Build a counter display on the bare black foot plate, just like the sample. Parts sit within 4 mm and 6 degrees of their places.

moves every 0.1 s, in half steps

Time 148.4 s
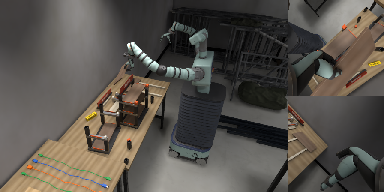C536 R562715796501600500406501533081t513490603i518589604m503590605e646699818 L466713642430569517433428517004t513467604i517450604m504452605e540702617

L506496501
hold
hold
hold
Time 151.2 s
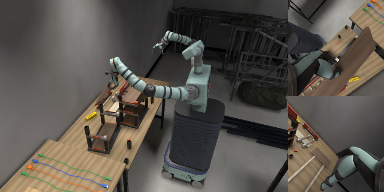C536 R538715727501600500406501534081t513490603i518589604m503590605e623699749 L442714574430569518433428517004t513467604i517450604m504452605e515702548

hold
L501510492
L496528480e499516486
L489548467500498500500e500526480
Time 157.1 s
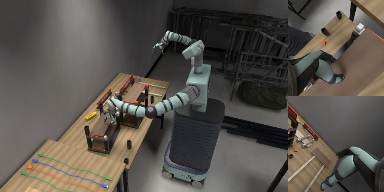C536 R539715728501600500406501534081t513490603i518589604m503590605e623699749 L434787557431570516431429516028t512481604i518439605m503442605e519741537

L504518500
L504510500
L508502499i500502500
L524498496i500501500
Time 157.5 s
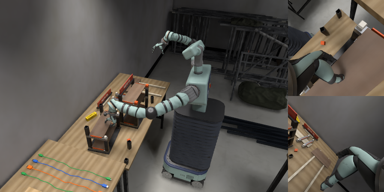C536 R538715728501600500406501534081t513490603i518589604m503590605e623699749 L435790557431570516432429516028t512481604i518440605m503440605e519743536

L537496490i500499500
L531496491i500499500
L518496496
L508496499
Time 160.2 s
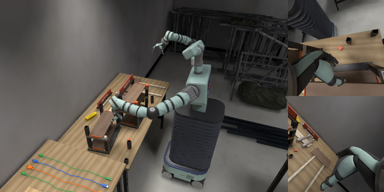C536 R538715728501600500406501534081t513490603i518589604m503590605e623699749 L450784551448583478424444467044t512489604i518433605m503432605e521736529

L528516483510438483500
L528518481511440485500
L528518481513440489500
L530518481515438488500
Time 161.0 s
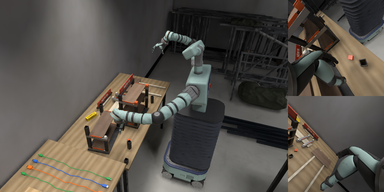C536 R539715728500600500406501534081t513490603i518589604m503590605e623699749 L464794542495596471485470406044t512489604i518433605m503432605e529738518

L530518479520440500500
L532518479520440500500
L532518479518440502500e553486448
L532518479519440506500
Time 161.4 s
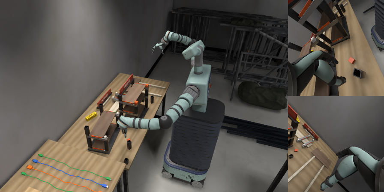C536 R539715727501600500406501534081t513490603i518589604m503590605e623699749 L471799538505599485530484406044t512489604i518433605m503432605e541737506

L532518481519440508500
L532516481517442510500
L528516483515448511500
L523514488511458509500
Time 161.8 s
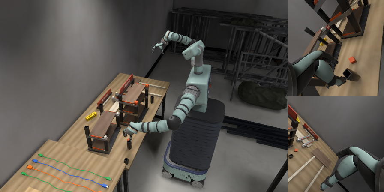C536 R539715727500600500406501534081t513490603i518589604m503590605e623700749 L477804534501600498566497425044t512489604i518433605m503432605e553730497

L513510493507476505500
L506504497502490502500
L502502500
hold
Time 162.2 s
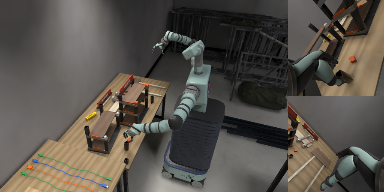C536 R538715728501600500406501534081t513490603i518589604m503590605e623700749 L478805533500600499572500431044t512489604i518433605m503432605e555728496

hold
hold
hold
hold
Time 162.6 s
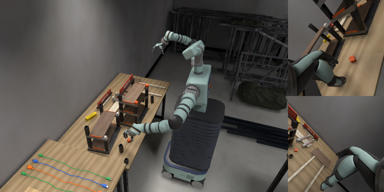C536 R539715728500600500406501534081t513490603i518589604m503590605e623700749 L478805533500600499572500431044t512489604i518433605m503432605e555728496

L483494488
L463492476
L453492471500502500500
L451492469500504502500
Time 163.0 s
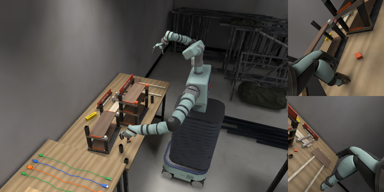C536 R538715728500600500406501534081t513490603i518589604m503590605e623700749 L469804528500600500571500430044t512489604i518433605m503432605e552734498

L457494474
L468498481500502500500
L481500488
L491500495
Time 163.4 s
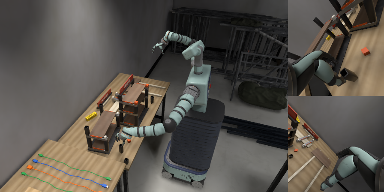C536 R538715727501600500406501534081t513490603i518589604m503590605e623700749 L463805524500600500570500429044t512489604i518433605m503432605e547740502

L500500498
hold
L502498500
hold
hold
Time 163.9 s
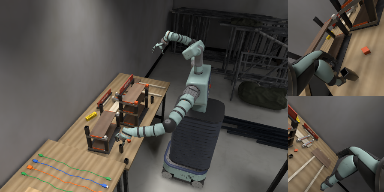C536 R539715728501600500406501534081t513490603i518589604m503590605e623700749 L463805524500600500570500429044t512489604i518433605m503432605e547740503

L502512500t501496500i500503500m500503500
L502530500t501497500i500501500m500501500
L502540500t501492500i500505500m500503500
L502542502500502500500t500500501i500501500m500501500
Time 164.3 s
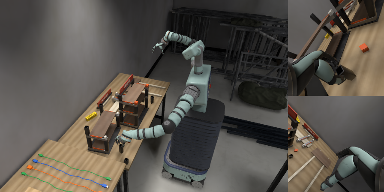C536 R538715728501600500406501534081t513490603i518589604m503590605e623700749 L462813524500600500570500429036t513484604i518436605m503435605e546745504

L502538500t500495500i500504500m500503500
L502532500t500499500i500502500
L502516500t500493500i500507500m500508500
L502502502t500489500i500512500m500512500
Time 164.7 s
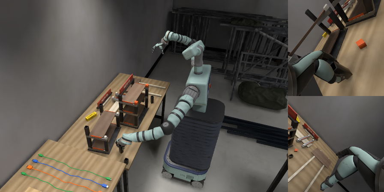C536 R538715727501600500406501534081t513490603i518589604m503590605e623700749 L462819524500600500570500428027t513480605i518441605m503440606e545750507

Lt500494500i500507500m500507500
Lt500496499i500502499m500500499
Lt501489496i500504498m500500498
Lt501484495i500508497m501502498
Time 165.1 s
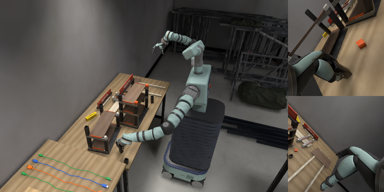C536 R538715728501600500406501534081t513490603i518589604m503590605e623700749 L462819524500600500570500428021t513476604i518443605m503442605e545750507

L502496500m501504498
Lt501486496i499511497m500506498
hold
hold
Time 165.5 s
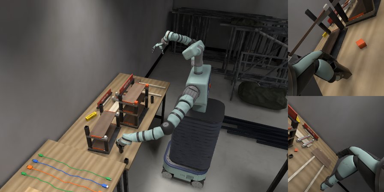C536 R538715727501600500406501534081t513490603i518589604m503590605e623700749 L462819524500600500570500428020t513476604i517444605m503443605e545750507

L502470502e501476492
L503440506500498502500
L497418532500492502500
L492406561500486500500
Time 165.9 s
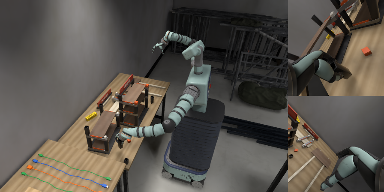C536 R538715727501600500406501534081t513490603i518589604m503590605e623700749 L462809527499600500572500430020t513476604i517444605m503443605e546742503

L488408586500480500500
L486416600500476500500
L484422606502474500500
L484424606502472500500
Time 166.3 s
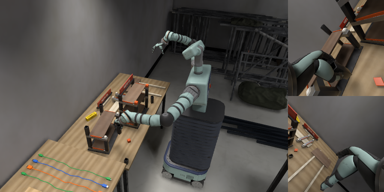C536 R538715728501600500406501534081t513490603i518589604m503590605e623700749 L458789550500600499584500445020t513476604i517444605m503443605e542729504

L484422606502472500500
L484422606502472500500
L484426604502472500500
L484432600502474500500
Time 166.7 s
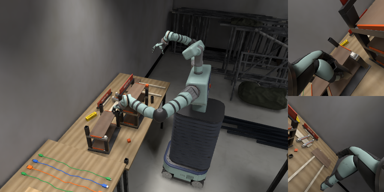C536 R539715728501600500406501534081t513490603i518589604m503590605e623700749 L454773573500600499593500464020t513476604i517444605m503443605e532727513

L488448586502478500500
L493470567502482502500
L495494551500488502500
L496510537500492500500
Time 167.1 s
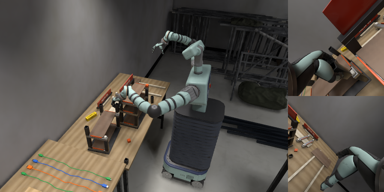C536 R539715728501600500406501534081t513490603i518589604m503590605e623699749 L452769587500600499597500475020t513476604i517444605m503443605e523728523

L498512520502494500500
L501508506
L502504500
hold
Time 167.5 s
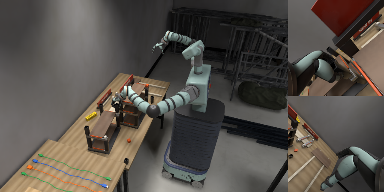C536 R539715728500600500406501534081t513490603i518589604m503590605e623699749 L451771589500600500597500477020t513476604i517444605m503443605e522730526

hold
hold
L502498500
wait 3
L504498498
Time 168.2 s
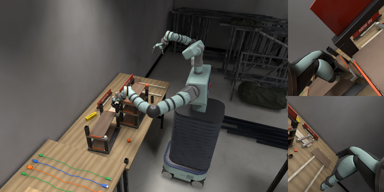C536 R539715728501600500406501534081t513490603i518589604m503590605e623699749 L451771589500600500597500477020t513476604i517444605m503443605e522730526

L504502496502502502500
L504504498m500504499
L502506498
L502508500
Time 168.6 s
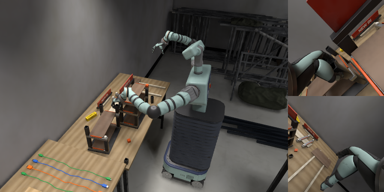C536 R539715728500600500406501534081t513490603i518589604m503590605e623699749 L451773589499600501597501476021t513476604i517444605m503443605e523731525

L502508500
L502506500
L502506500
L502506498
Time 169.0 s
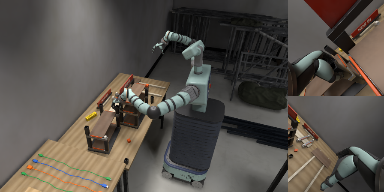C536 R539715728501600500406501534081t513490603i518589604m503590605e623699749 L451776589499600501597501476021t513476604i517444605m503443605e523732525

L502508498
L504508500
L504506500
L502504500
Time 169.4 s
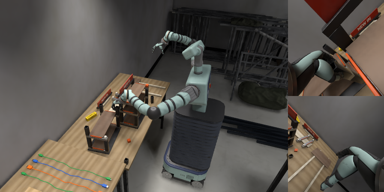C536 R539715728501600500406501534081t513490603i518589604m503590605e623699749 L451778589499600501597501476021t513476604i517444605m503443605e523733525

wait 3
Lt501492498i500505499m500502500
Lt500499500i500501500m500501500
Lt500501500i500499500m500499500
Lt500501500i500498500m500498500
Lt500502500i500498500m500497500
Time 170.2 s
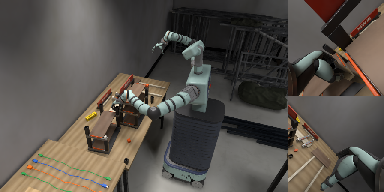C536 R539715728501600500406501534081t513490603i518589604m503590605e623700749 L451778589499600501597501476025t512478604i517442605m503441605e523733525

Lt500502500i500497500m500497500
L502498498t500502500i500498500m500499500
Lt500503500
hold
Lm501500500
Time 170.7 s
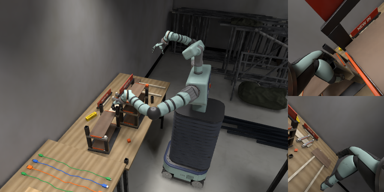C536 R539715728500600500406501534081t513490603i518589604m503590605e623699749 L451779589499600501597501476029t512481604i517440605m503440605e523733525

L502482500t500505500i500495500m501495500
L502458500t500507500i501493500m500493500
L506426501m500494500
L511396505500502500500
